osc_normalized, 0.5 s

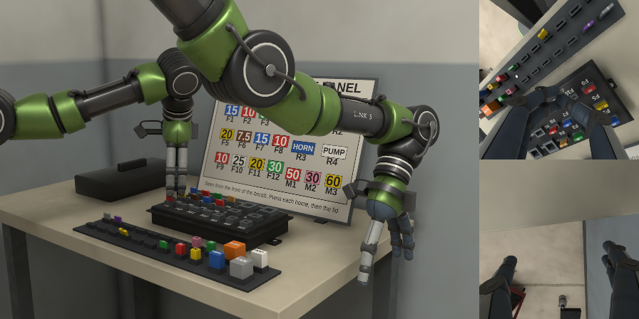R 569 -400 5, 0 0 -100, 100 0 0, 126, tips 0 -75 146, 12 74 147, -12 74 147. L 470 8 88, -17 -9 -98, 64 74 -18, 0, tips 0 4 144, 12 -8 147, -12 -2 144. Base. Camera -225 -773 376, 73 64 -22, 66 -75 -1

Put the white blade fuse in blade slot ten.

[0.000, 0.000, 0.000, 0.000, 0.000, 0.000, -1.00, 0.000, 0.000, 0.000, 0.000, 0.000, 0.000, 0.000, 0.000, 0.000, 0.092, 0.013, -0.058, -0.011, 0.041, 0.026, 1.00, 0.000, -0.054, -0.039, 0.000, 0.051, -0.038, 0.000, 0.043, -0.028, 0.000, 0.000, 0.000]
